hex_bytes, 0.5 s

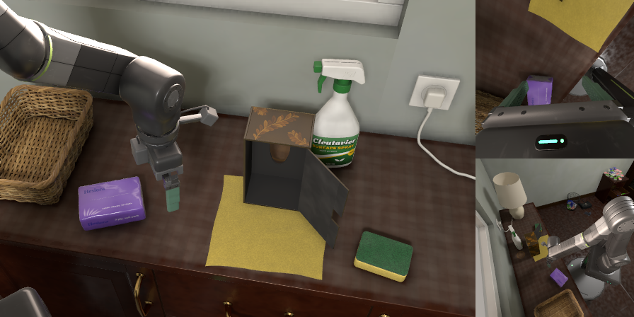R -142 750 590, -7 100 1, 40 3 -92, 110. Camera 1675, 0 76 65, 100 0 0

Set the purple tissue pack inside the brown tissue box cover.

6315E688A8203F9943000
